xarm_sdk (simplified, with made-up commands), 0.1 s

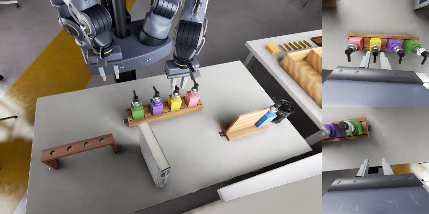R 321 -159 191, 0 0 -100, -18 -98 0, 39. L 461 68 178, 0 0 -100, -19 -98 0, 29. Base. Camera 826 -215 693, -48 28 -83, 44 90 5
right.set_servo_cartesian([320.7, -159.1, 191.2, -179.9, -0.1, -10.2])
right.set_gripper_position(298)
left.set_servo_cartesian([460.8, 67.9, 178.2, 180.0, 0.1, -10.9])
left.set_gripper_position(222)
base.move(0.0, 0.0, 0.0)

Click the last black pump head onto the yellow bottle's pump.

right.set_servo_cartesian([320.8, -159.1, 190.9, -179.9, -0.1, -10.2])
left.set_servo_cartesian([460.7, 67.6, 174.5, 180.0, 0.1, -10.9])
base.move(0.0, 0.1, 0.0)
